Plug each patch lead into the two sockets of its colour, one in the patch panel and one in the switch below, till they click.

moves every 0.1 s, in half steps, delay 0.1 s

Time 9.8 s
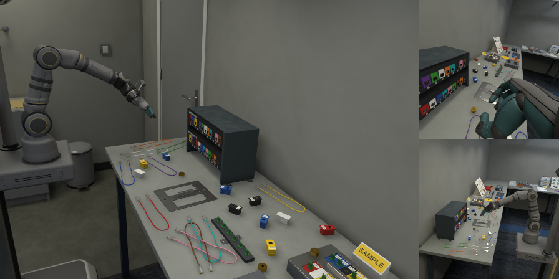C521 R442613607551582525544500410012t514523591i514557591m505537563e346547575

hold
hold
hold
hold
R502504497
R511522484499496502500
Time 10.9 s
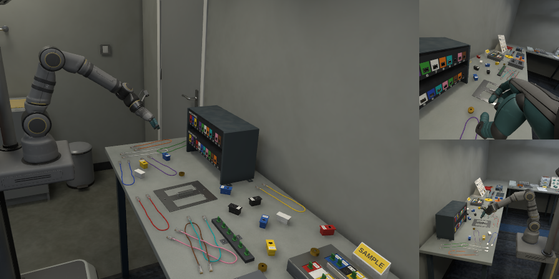C521 R450628596546585527552499414012t514523591i514557591m505537563e352549576

R556622408494480513500
R554618411495480511500
R552612414495482511500
R547606421494482508500
R539584437494486508500
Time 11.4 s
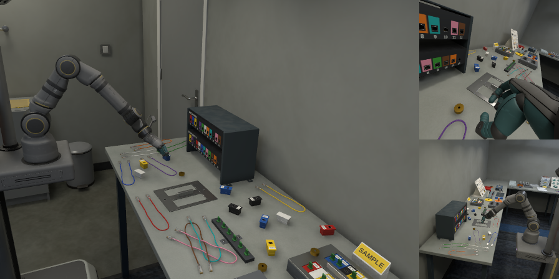C521 R460652579535589528563500422012t514523591i514557591m505537563e369558578

R527560453497490505500
R516534472
hold
hold
hold
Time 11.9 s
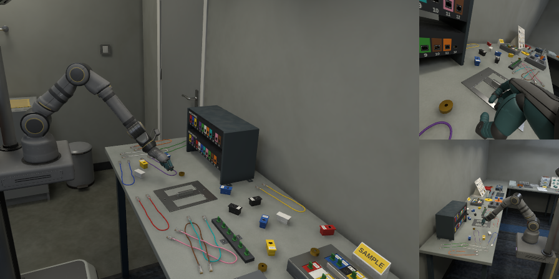C521 R464660573532591528566500425012t514523591i514557591m505537563e375563578

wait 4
R500498500
hold
hold
hold
R505512521500506500500
R510526538500510500500
R516542562500516500500
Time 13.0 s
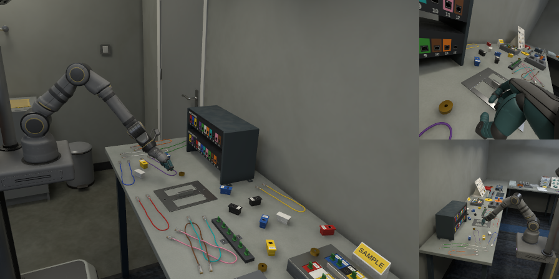C521 R464661574532590528565500424012t514523591i514557591m505537563e376564579

R516552569499520502500
R515552563499518502500
R512550547500514500500
R510544528
R507540515
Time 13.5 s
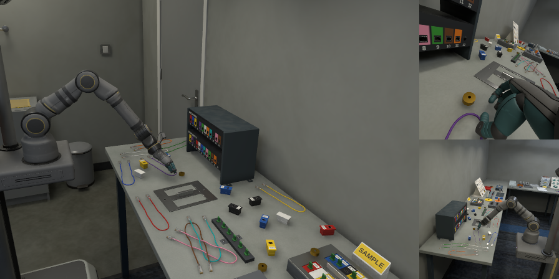C521 R467671586535591524556500417012t514523591i514557591m505537563e382573585

R505532506
R504522501
R502512501
R502506501
Rt500499500
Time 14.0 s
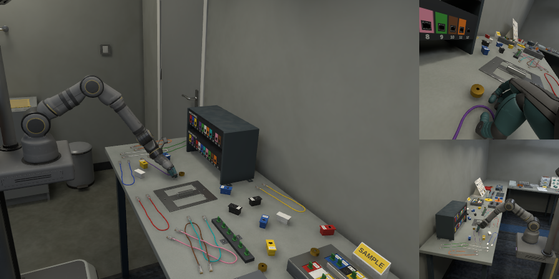C521 R468676587535590524555500417011t514523590i514557591m505537563e383576587

hold
Rt500504501i500496501
hold
Ri500496501
Ri500495500
Rt500502500i501495500
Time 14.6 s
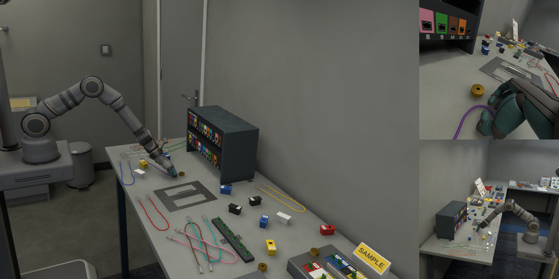C521 R468676587536590524555500417006t515526590i515553592m505537563e383576587

Ri501495500
R501504498t500502500i501495500
Ri500495500
Rt499503500i500495500
Rt499503501i500496500
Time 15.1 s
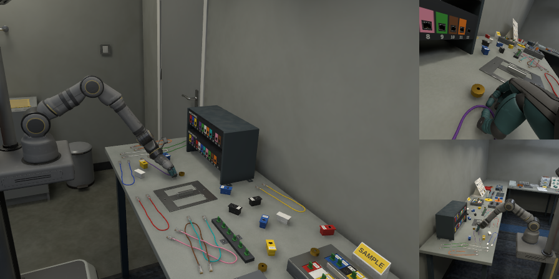C521 R468676587536590524555500417000t515528590i516546591m505537563e383576587

Rt500504500i501496499
Rt500504500i501496499
Rt500504500i501496499
hold
Rt500503499i500496498m500500499
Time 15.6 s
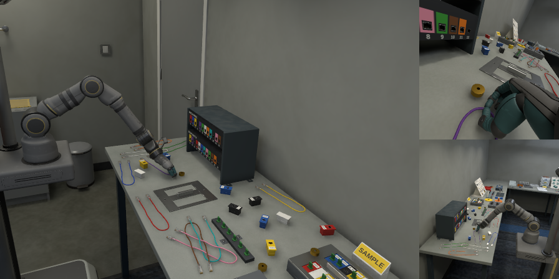C521 R468676587536590524555500417000t515531591i517543592m505537563e383576587

Rt500510495i501491493m500500497
Rt502515491i503486489
Rt502516490i504485488m500500497
Ri503485488m500500497
hold
Rm500500497
hold
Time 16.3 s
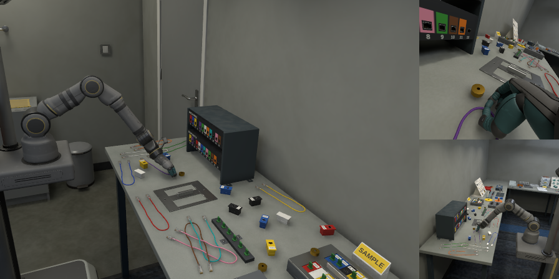C521 R468676587536590524555500417000t515531590i516542592m505537556e383576587

Rm500500497
hold
R501502498m500500498
R501492496m500501498
R501478491
R503462475
R503454456t501512493i502488491
R506454431t500508496i501492495m500500499
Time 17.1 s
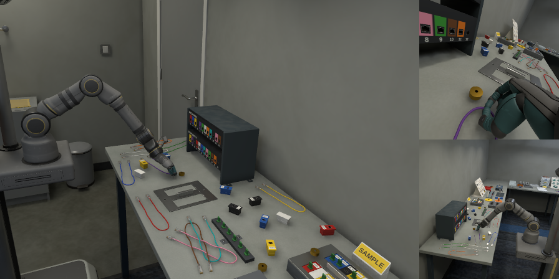C521 R468672585535590524555500417000t515531590i516542592m505538553e382573584

R504460416
R496466403499506502500i501492495
R485476398499512502500t500508496
R474484397500520500500
R468490398500526500500
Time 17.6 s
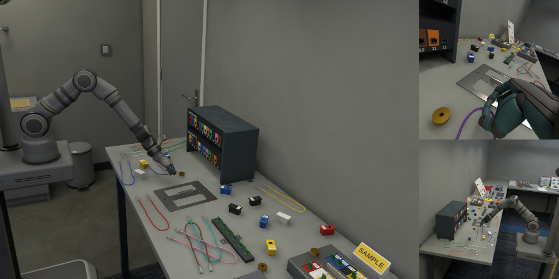C521 R468666570535591523553500415000t515531591i517542592m505538552e380568578

R464494400500528500500
R465496403500528500500
R474500404500522500500
R489504403500516500500
R509510402499506502500
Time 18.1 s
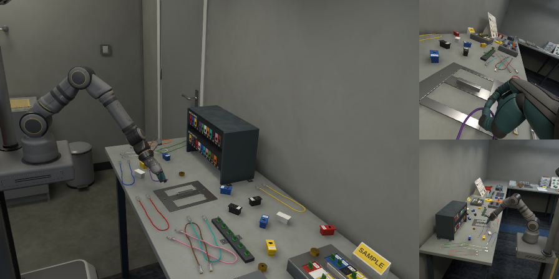C521 R461664548540590516537500407000t515531591i516542592m505538552e379566573

R529516401499498502500
R541518402500490500500e537542467
R547522404500486500500e539548464
R548522405498486499500t501509496i502491494e538552451
R549526407498488499500t501510495i502490493e530550421
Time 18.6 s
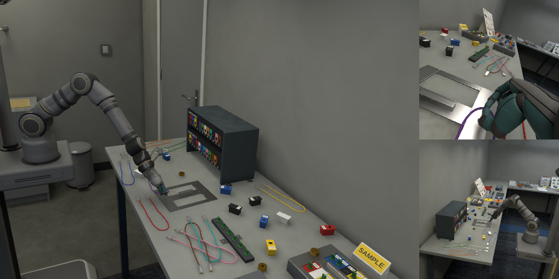C521 R467668528538591517540500408000t515531591i516542592m506538552e386573565

R547530414498490499500t501512493i502489491
R543534427t502514492i503487490
R533530448t502515491i503486489
R523522467t502516490i503485488
R512512482501500498500t502515491i503486489
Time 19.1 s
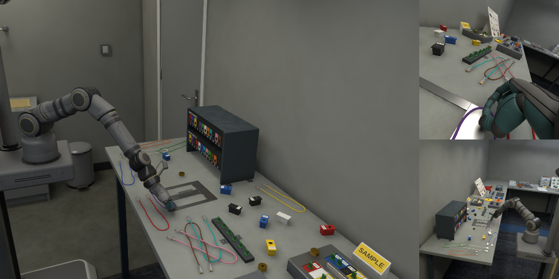C521 R475674514537591518544500410000t515532591i516542592m506538552e389582551

Rt501510495i502490493
Rt501508496i502491494
hold
Rt501510494i502490492
Rt501512493i503488491
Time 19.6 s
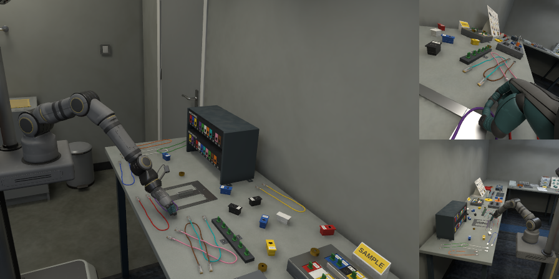C521 R476675511538590519544500410000t515532591i516542592m506538552e389584548

Rt501510494i502490492m500500501
Rt500503497i500499496m500499505
Rt500495500i499509499m500498507
Rt499492501i498513500m500499506
Rt499490502i498513501
Rt499490502i499507501m500500502
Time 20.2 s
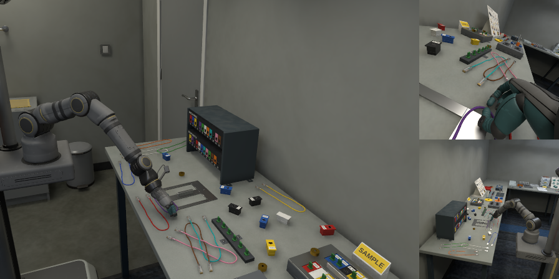C521 R476675511538591519544500410005t515527590i515554591m506536559e389584548

Rt499492501i500502500m500500503
Rt499493501
hold
hold
Rt499498501
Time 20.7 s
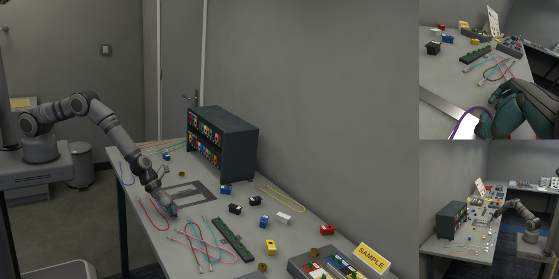C521 R476675511538590519544500410013t515520590i515556592m506536562e389584548

Rt499499500
Rt499500500
Rt499501500
Rt498496501i499505500
R502498501t498492502i499507500
R500490500
R499480502t498493502
R499466502t500500501i501496500
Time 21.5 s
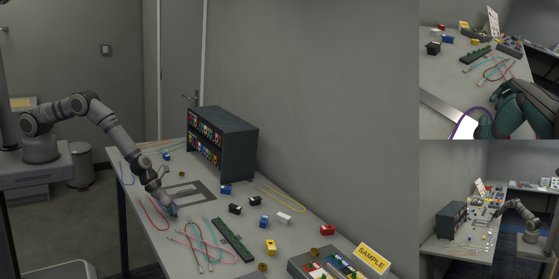C521 R476675511538591519545500410022t513515591i514562592m506536562e388583547

R500446500t501504499
R498428499t501505499i500495500
R498406499t501505499
R498386499t501504500i500499500
R500376500
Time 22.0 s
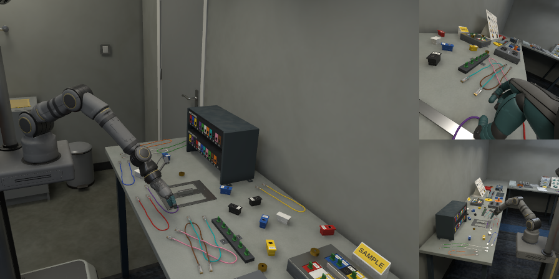C521 R476662511538590519544500410016t514519591i514557592m506536562e381575542

R499376502t500501500i500499500
R499400502t500502499i501495499
R499430502t500501500i500499500
R502462501t500501500i500501500
R502482501
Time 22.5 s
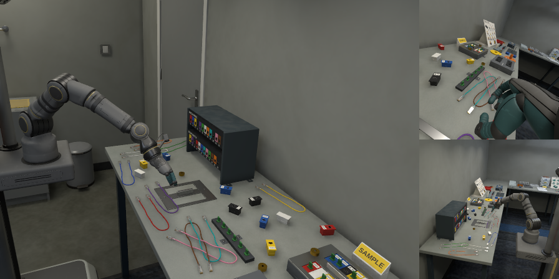C521 R476641511538591519544500410011t514522590i515555591m506536562e374568539

hold
R500498500
hold
hold
B503503500
B511511500
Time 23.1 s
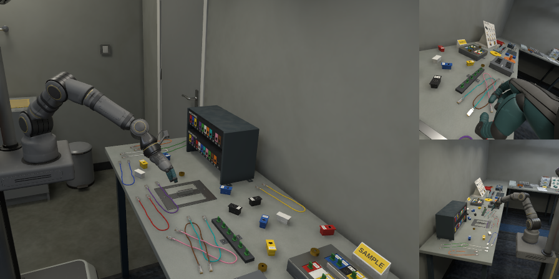C521 R476640511538591519544500410012t514522591i514557591m506536562e374568540

B522522500
B532533500
B537539500
B538540500
B535536500
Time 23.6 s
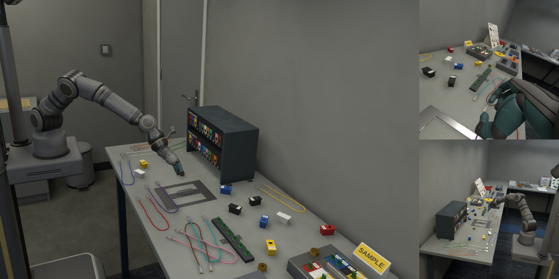C521 R482640531538591519545500410012t514522591i514557591m506536562e381568561

B528528500
B517517500
hold
hold
hold
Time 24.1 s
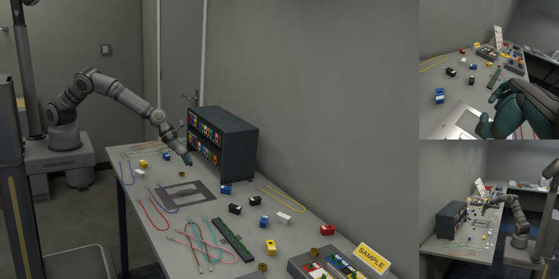C521 R487640544538591519544500410012t514522591i514557591m506536562e384568572

hold
hold
R472492505498508499500
R438482509498518499500
R398470515497530498500
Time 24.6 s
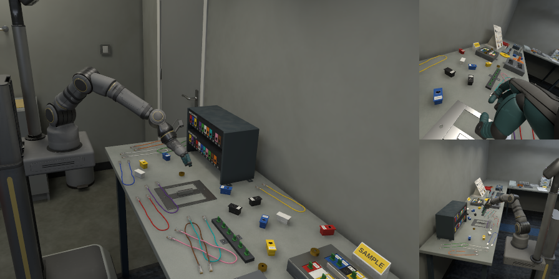C521 R485640544539591518543499410012t514522591i514557591m506536562e382564574

R368464519495540497500
R348460520492546497500
R337458522492548497500
R333456524492550497500
R337458526495550497500
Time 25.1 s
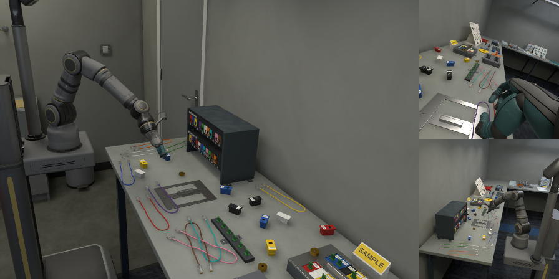C521 R457632547544590503516495401012t514522591i514557591m506536562e364549589

R347462536492554497500
R361470550492558497500
R378480579492566497500
R393488603491576496500
R403494627489584495500
